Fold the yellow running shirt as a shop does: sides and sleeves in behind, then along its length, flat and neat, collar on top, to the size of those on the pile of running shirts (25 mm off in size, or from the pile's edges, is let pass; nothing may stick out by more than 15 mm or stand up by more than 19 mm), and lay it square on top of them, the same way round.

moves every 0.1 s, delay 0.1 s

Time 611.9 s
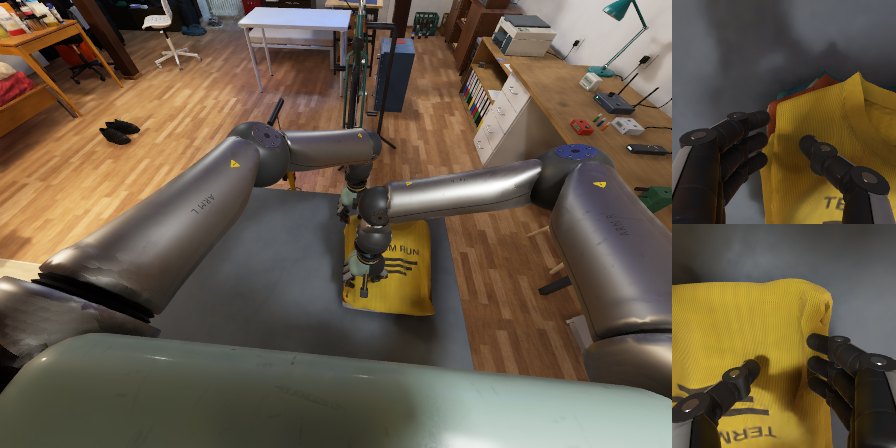C555 R521664313500600500400500508044t500468645i523530647m500530646r477530647e587563311 L515667371500600500600500492029t500524645i523478646m500477647r477477646e470561321 E505555

R500512498e497501501 L500510498
R499511498e498505500 L499510498
R499509498 L498508499
R500507499 L499505499
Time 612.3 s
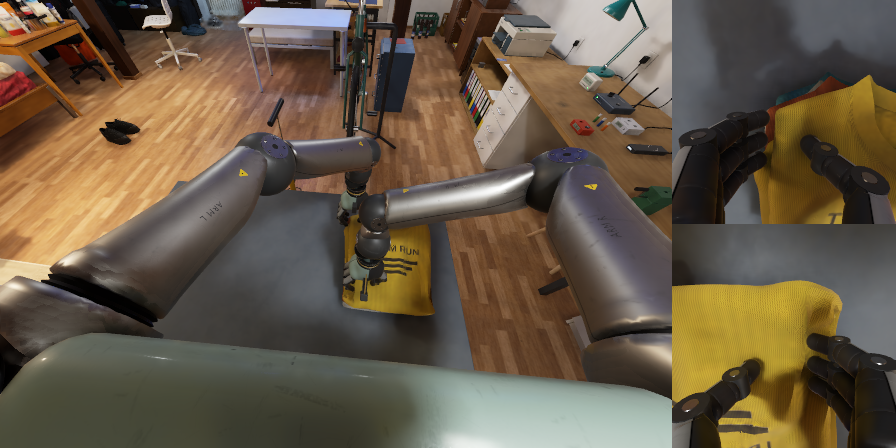C555 R521669312500600500400500508044t500468645i523530647m500530646r477530647e587565311 L515672371500600500600500492030t500525645i523478646m500477647r477477646e472565320 E505555

hold
L499500498
Ri500501500
hold
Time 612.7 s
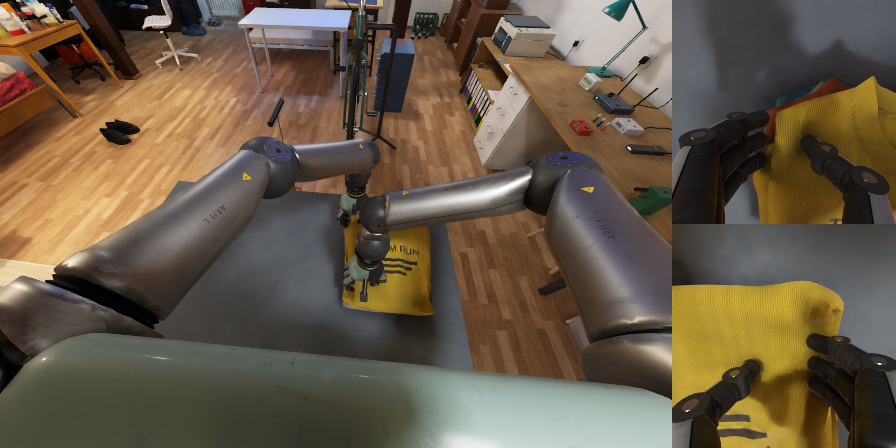C555 R521670313500600500400500508044t500468645i523529646m500530646r477530647e587566311 L515673372500600500600500492030t500524645i523478646m500477647r477477646e473566320 E505555

Lt500498500i500501500m500503499r500501500
Rm500500501 Lt500495500i500504500m500506499r500504500
hold
Ri500501501 Lt500495500i500504500m500505500r500504500
Lt500495500i500504500m500504500r500504500
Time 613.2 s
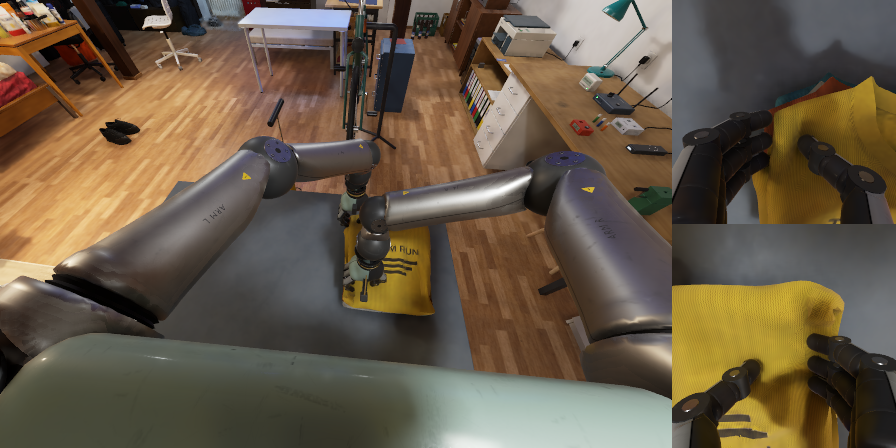C555 R521670313499600500400499508044t500468645i523530646m500530647r477530647e587566311 L515673371500600500600500492022t500522645i523481646m500482646r477480646e473566320 E505555

Ri500501501 Lt500494499i500504500m500504500r500504500
Lt500494500i500504500m500504500r500504500
Lt500494500i500504500m500504500r500505500
Lt500495500i500504500m500504500r500505500
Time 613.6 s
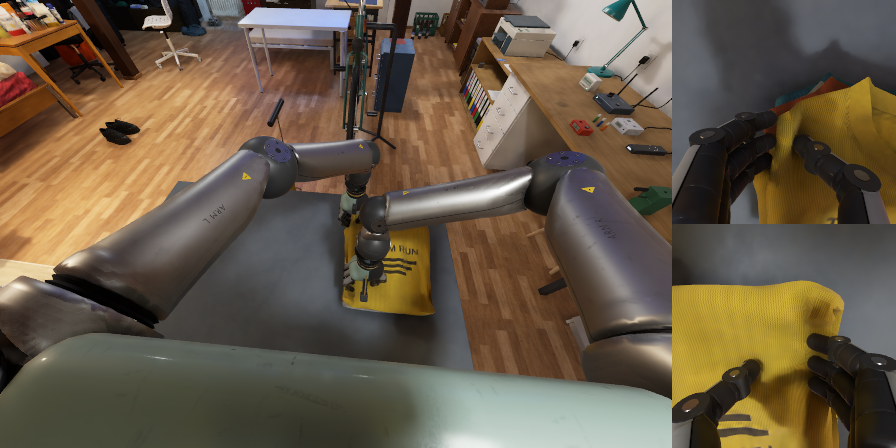C555 R521670313499600500400499508044t500468645i523530647m500530647r477530647e587566311 L515673372500600500600500492013t500517645i523486646m500486646r477484647e473566320 E505555

Lt500494499i500505500m500505500r500505500
Rm500500499 Lt500494499i500505500m500505500r500505500
Lt500494499i500505500m500505500r500505500
Lt500494500i500505500m500505500r500506500
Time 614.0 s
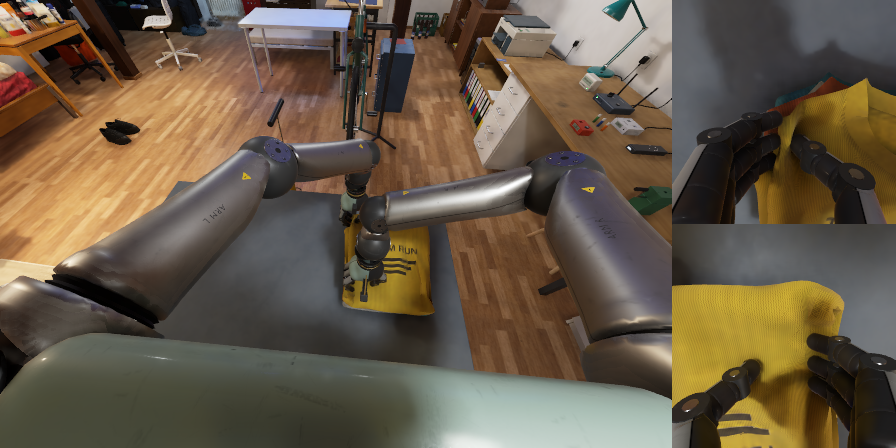C555 R521670313499600500400499508044t500468645i523530647m500530647r477530647e587566311 L515673372500600500600500492006t500514645i523490647m500490647r477488647e473566320 E505555

Ri500502500 Lt500499500i500505500m500506500r500506500
Rr500500499 Li500505500m500506499r500507499
Li500505500m500508499r500507499
Rm500500501 Li500505500m500508499r500507499
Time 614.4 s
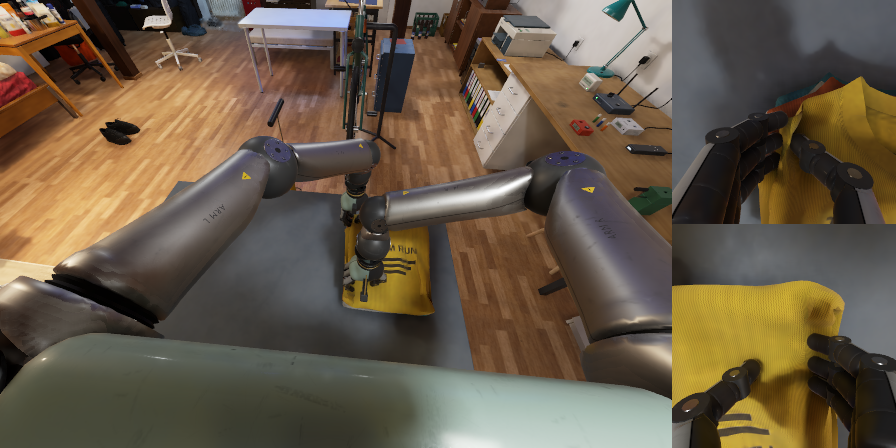C555 R521670313499600500400499508044t500468645i523530646m500530646r477530646e587566311 L515673372500600500600500492004t500514646i523495647m500492648r477493647e472566320 E505555

Lt500496498i500501499m500503498r500502499
Ri500501501r500500501 Lt500490497i500503499m500505497r500504498
Lt500485494i500505497m500508495r500506496
Lt500483493i500506497m500510495r500508496
Rm500499500 Lm500511496r500507497
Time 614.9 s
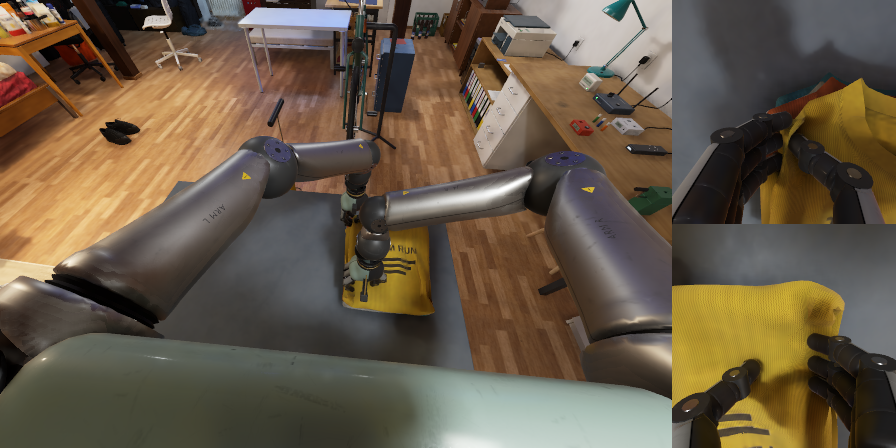C555 R521670313500600500400500508044t500468645i523530647m500530647r477530646e587566311 L515673372500600500600500492002t500512645i523499646m500493648r477496646e472566320 E505555

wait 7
Rr500499500
hold
Ri500502501
hold
hold
R499501498
L498499498
R498501497 L498498497
L498497497
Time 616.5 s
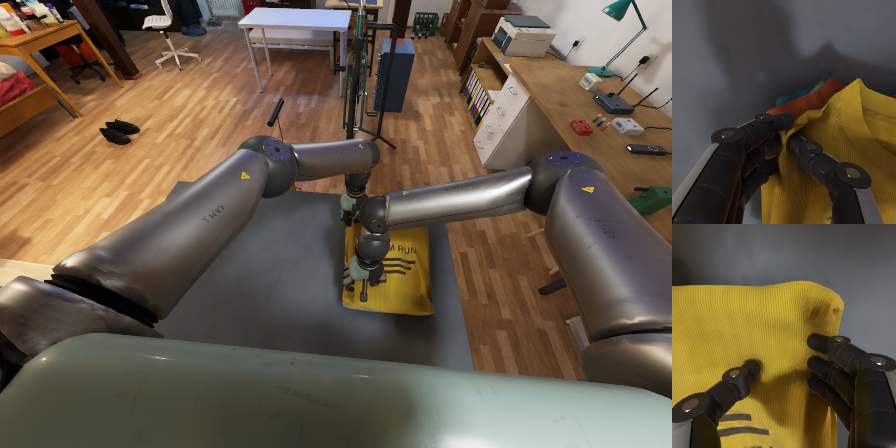C555 R521670313499600500400499508044t500468645i523530647m500530647r477530647e587566311 L515673371500600500600500492001t500511645i523500645m500492648r477497646e472566320 E505555

R498501497i500502500 L497496497
R497501496 L497496496
R497501495r500501500 L497497496
R497501495 L497499496
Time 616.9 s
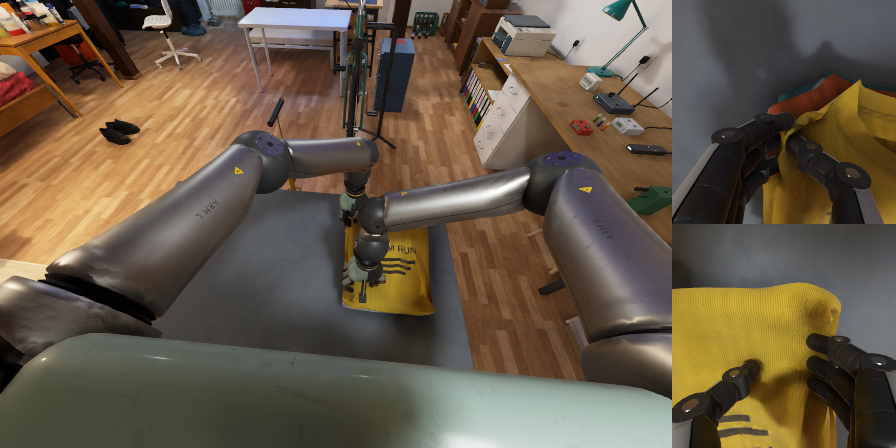C555 R520670312500600500400500509043t500468645i523530646m500529647r477529646e586566311 L514672370500600500600500492001t500511645i523500645m500492648r477498646e469564321 E505555

R497501496m500501500r500502501 L497499496
R496501496 L497499496
R497500496 L497499497
R498500496m500502500 L497499498
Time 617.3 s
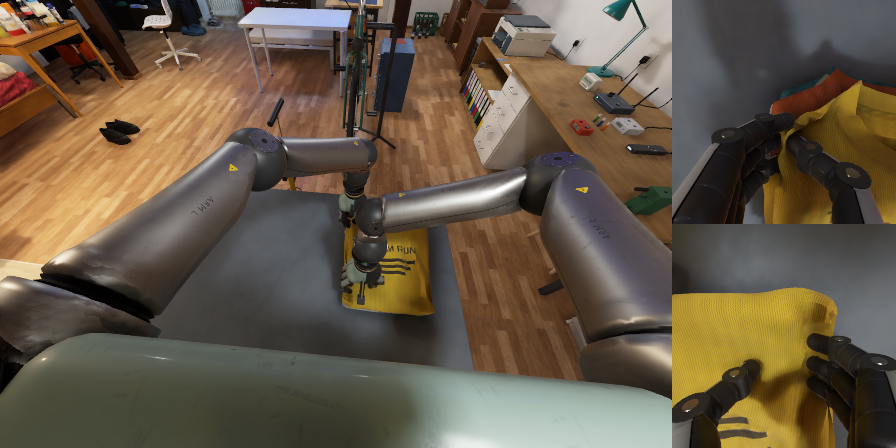C555 R519670311500600500400500509043t500468645i523530646m500529646r477529647e585567312 L513672369500600500600500492001t500511645i523500645m500492648r477498646e468564321 E505555

R498501497 L498499498
Rr500503501
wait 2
Rr500503500
L499499499
L500500500
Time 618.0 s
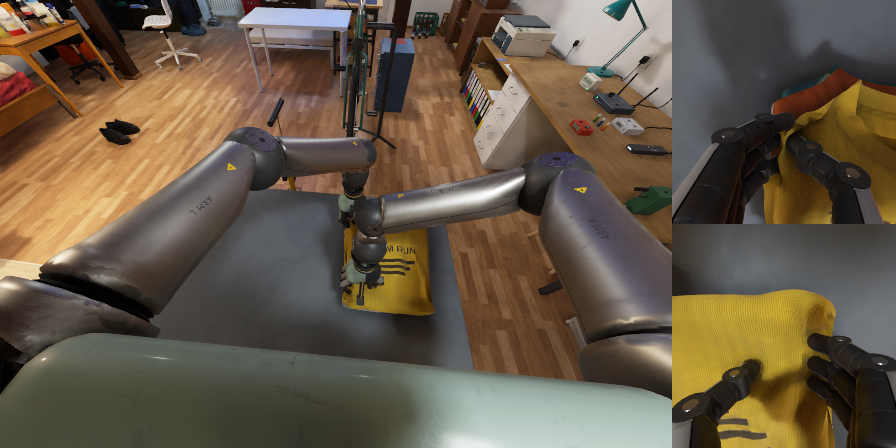C555 R519670311500600500400500509044t500468645i523530646m500530646r477529647e585567312 L513672369500600500600500492001t500511645i523500645m500492648r477498646e467564322 E505555

hold
Ri500501501m500502500r500504501
hold
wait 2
Lt500488494i500502499m500511495r500504498
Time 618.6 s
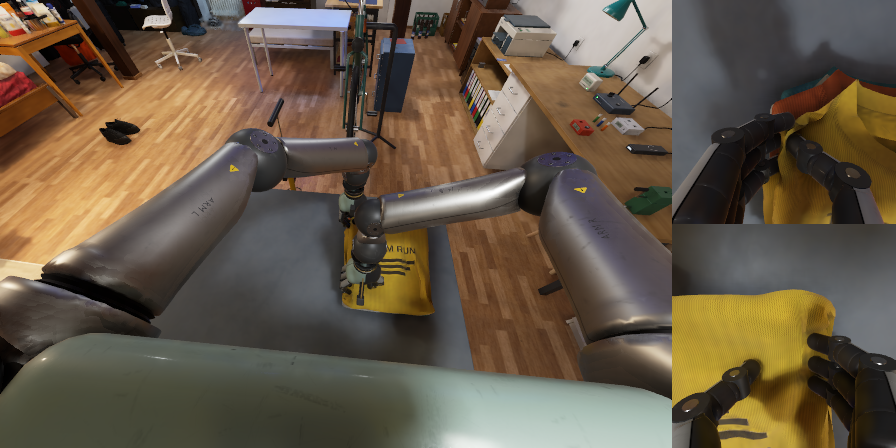C555 R519670311500600500400500509045t500468645i523530647m500531646r477530647e585567312 L514672370500600500600500492001t500511645i523500645m500492648r477498646e468564321 E505555

Lt500496497i500494501m500502497r500495500
Rm500500501 Lt500509499i500482501m500489498r500483501
Lt500517500i500480501m500484498r500479501
Lt500519501i500481501m500482499r500479500
Ri500501500 Lt500513501i500486501m500488500r500487500
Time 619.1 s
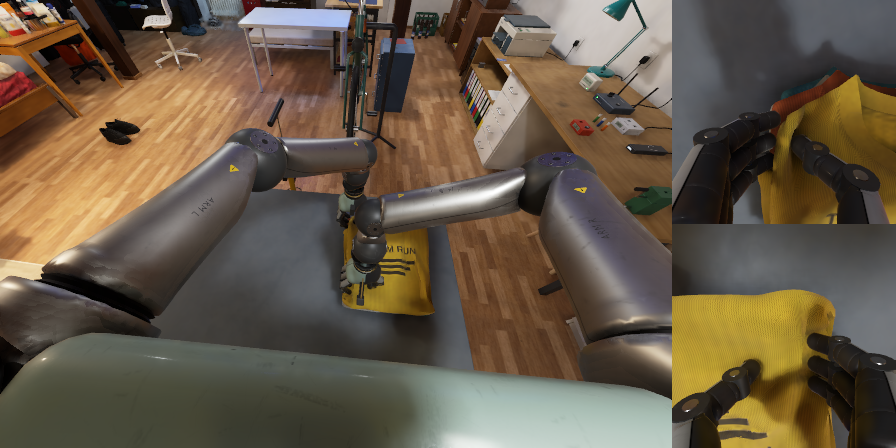C555 R519670311500600500400500509044t500468645i523530647m500530647r477530647e585567312 L514672370500600500600500492019t500519644i523485646m500482646r477483647e468564321 E505555

Rr500503500 Lm500495500r500494500
Lt500502500
L498499498
L497499499
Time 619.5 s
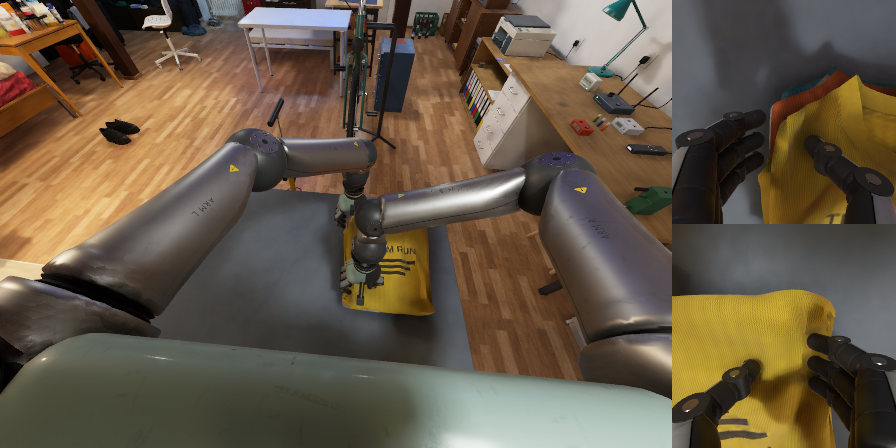C555 R519670311500600500400500509044t500468645i523530647m500530647r477530646e585567312 L514672370500600500600500492036t500528645i523474647m500474646r477474646e468564321 E505555

L496499499
L495499499
L495498499
Rr500502501 L494498499
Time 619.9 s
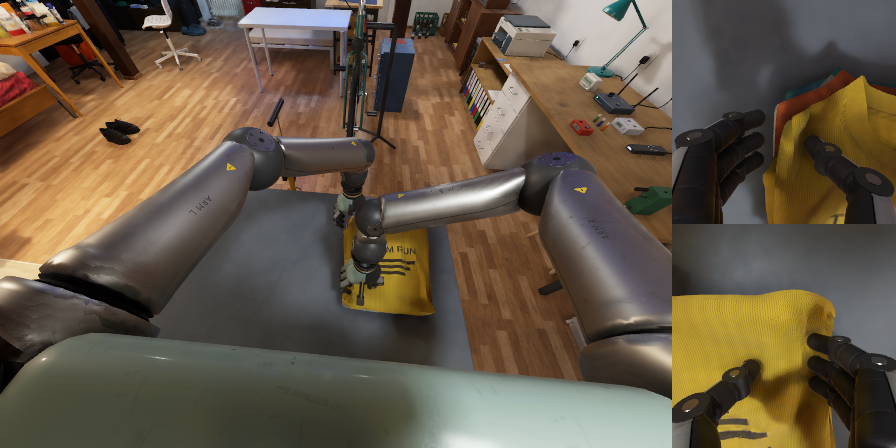C555 R519670311500600500400500509044t500468645i523530647m500530647r477531646e585567312 L512672370500600500600500492036t500528645i523474647m500474646r477474647e467564322 E505555

L494499499
L494499499
L495498499
L495498499
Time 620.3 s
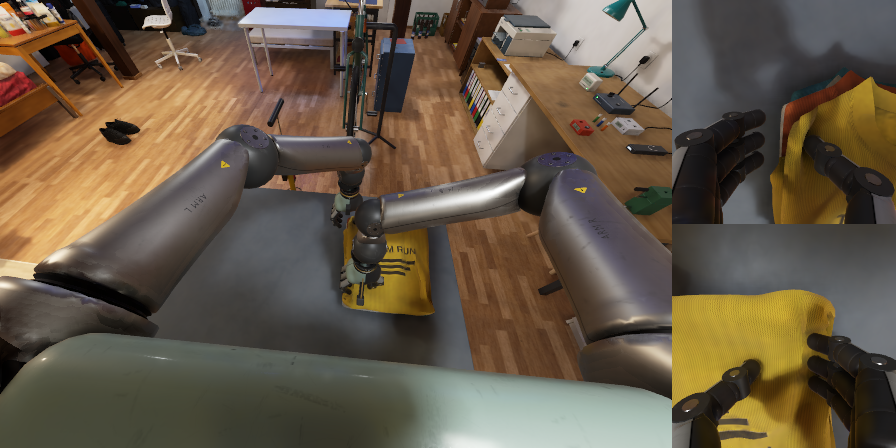C555 R519670311500600500400500509044t500468645i523530647m500530647r477530647e585567312 L510672370500600500600500492036t500528645i523474647m500474646r477474647e464563323 E505555

L494498499
L494496499
R499500498m500500499 L493495499
R499498498i500501500 L492494499
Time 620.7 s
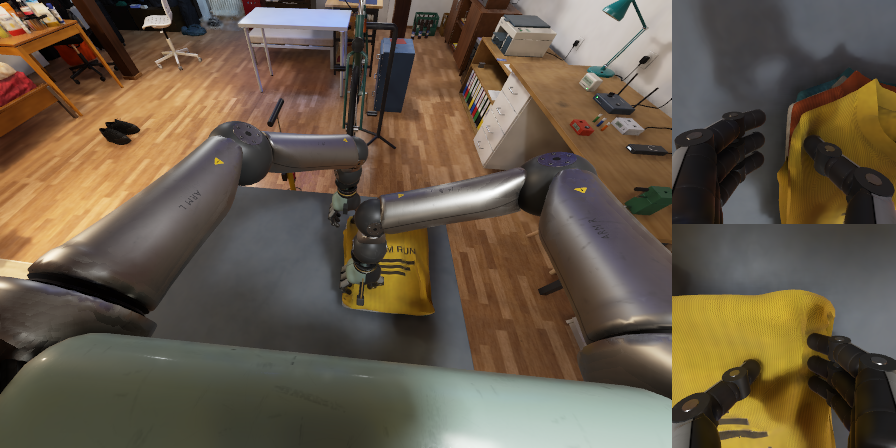C555 R519670311500600500400500509044t500468645i523530647m500530647r477530647e585567312 L508671370500600500600500492036t500528645i523474647m500474646r477474647e462562323 E505555

R498496499 L491493499
R498492499r500501500 L491489500
R499488499m500500501 L491486499
R500483499e500486502 L491483499
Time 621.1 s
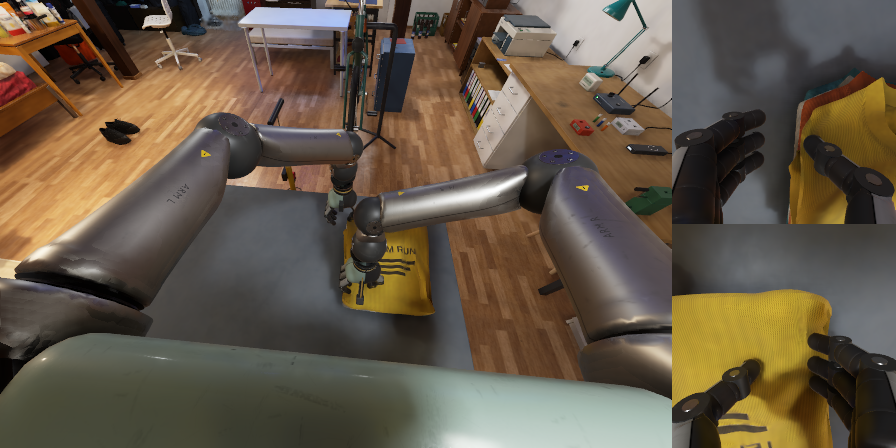C555 R519668310500600500400500508044t500468645i523531647m500530646r477531647e585566312 L505667370500600500600500492036t500528645i523474647m500474646r477474647e458559324 E505555

R502479498i500499500r500499500e502478502 L491481498
R505476498e505474501 L491478497
R508475498e509475499 L491477496
R509478498e510481498 L491478497500500500500
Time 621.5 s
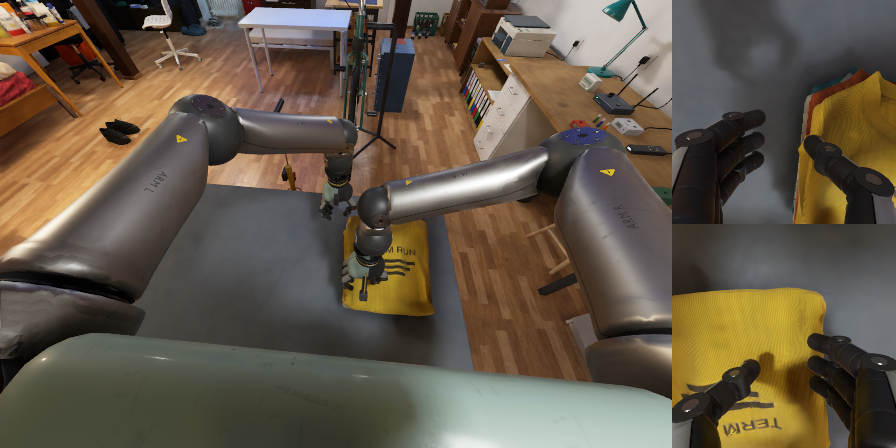C555 R520659310500600500400500508044t500468645i523530647m500530647r477531647e586557312 L501659370500600500600500492036t500528645i523474647m500474646r477474647e452553325 E505555

R508482499 L493481498
R504490499 L496491498
hold
hold
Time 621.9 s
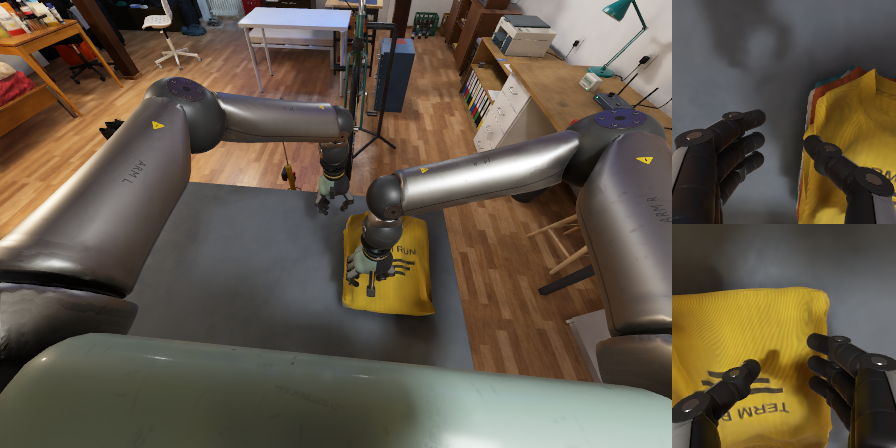C555 R523652310500600500400500508044t500468645i523530647m500530647r477531647e589551312 L499652370500600500600500492036t500528645i523474647m500474646r477474647e447548326 E505555

hold
L500499498
hold
hold
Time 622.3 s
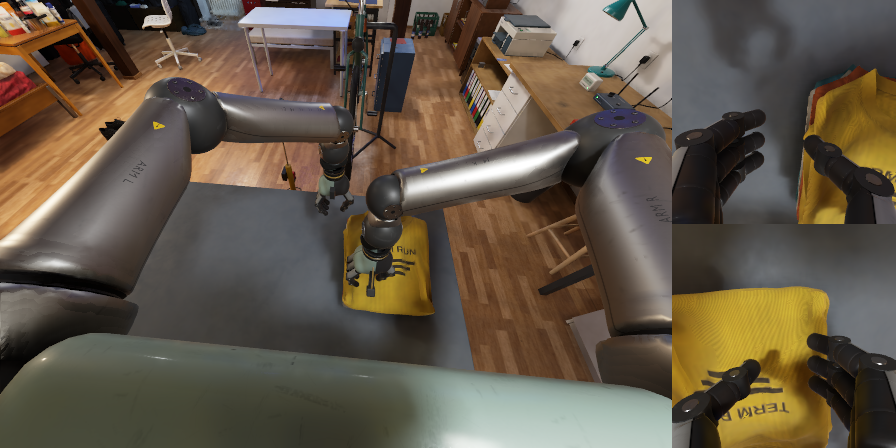C555 R523652310500600500400500508044t500468645i523530647m500530647r477531647e589551311 L499652369500600500600500492036t500528645i523474647m500474646r477474647e447548325 E505555

L500498498
hold
L500499499
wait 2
R505499499
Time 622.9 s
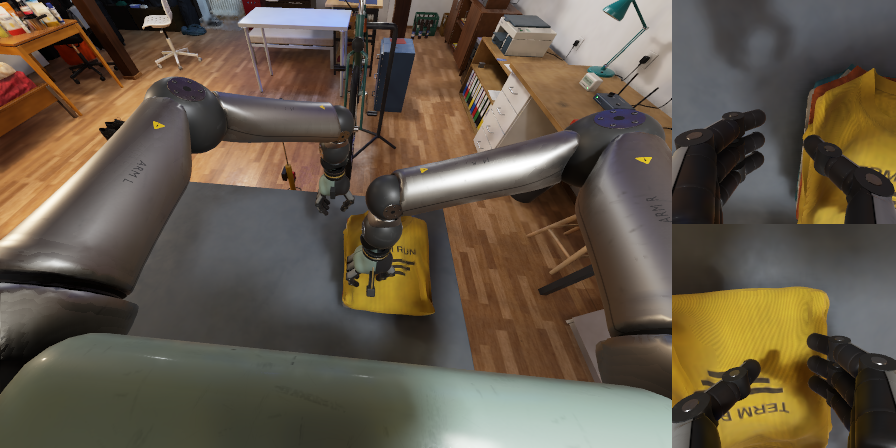C555 R523652310500600500400500508044t500468645i523530647m500530647r477531647e589551311 L499652369500600500600500492036t500528645i523474647m500474646r477474647e448548325 E505555

R512499499 L498499498
R521499499 L497499497
R529499500 L496499497
R533499500 L496499496
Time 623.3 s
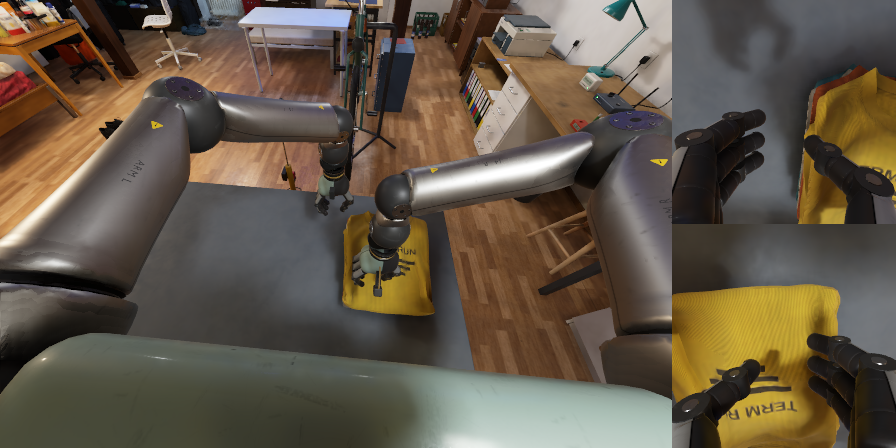C555 R528652310500600500400500508044t500468645i523530647m500530647r477531647e595550309 L498652369500600500600500492036t500528645i523474647m500474646r477474647e447548325 E505555

R534499499 L496499496
R533499500 L496499497
R532499500e529495481 L495500497
R532499500 L495500497
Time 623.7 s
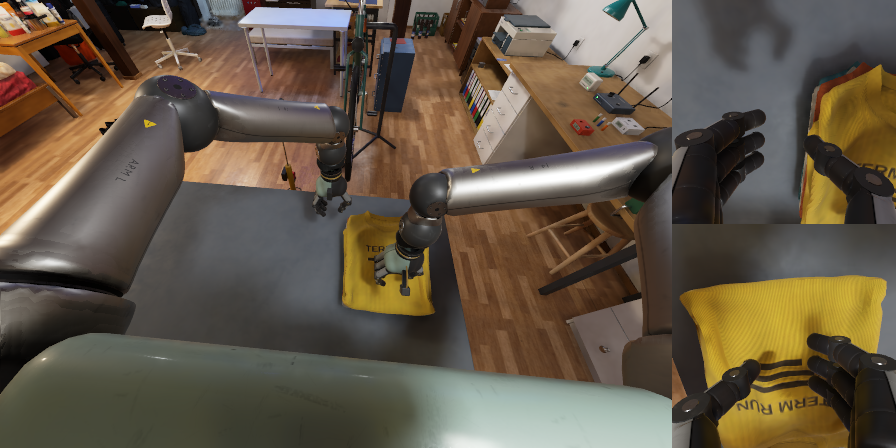C555 R543652311500600500400500508044t500468645i523530647m500530647r477531647e609550302 L497652368500600500600500492036t500528645i523474647m500474646r477474647e444547326 E505555

R533498500 L495499496
R533498500 L495499496
R533499500 L495499496
R533499500500500500500 L495499497
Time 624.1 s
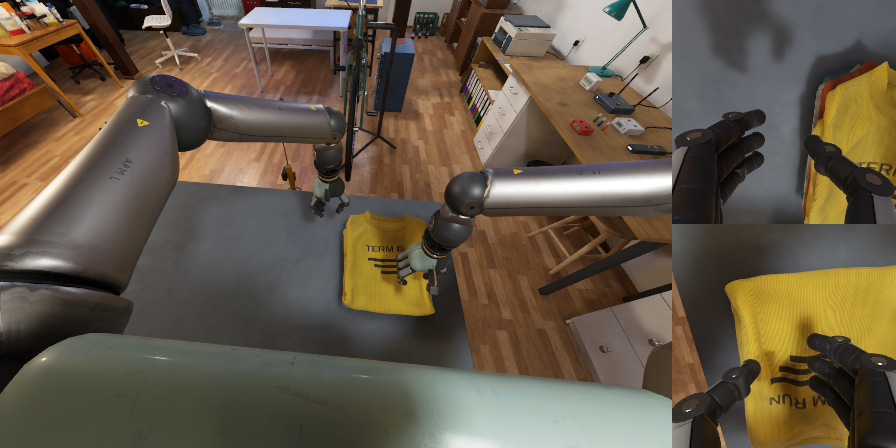C555 R558651311500600500400500508044t500468645i523530647m500530647r477531647e621548292 L495652367500600500600500492036t500528645i523474647m500474646r477474647e442547325 E505555

R532498500 L495499497
R532498501e518496477 L495499497
R532499500 L495499497
R527499500 L495500497
